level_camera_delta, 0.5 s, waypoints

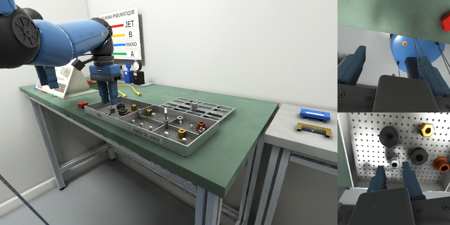R -214 173 578, 0 100 0, 91 0 -41, 31. L -479 125 667, 0 100 0, 77 0 -63, 94. Base. Camera 224, -1 36 93, 100 2 0

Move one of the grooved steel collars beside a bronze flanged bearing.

R501528499500500500500 L500500500500500500500 B500500500
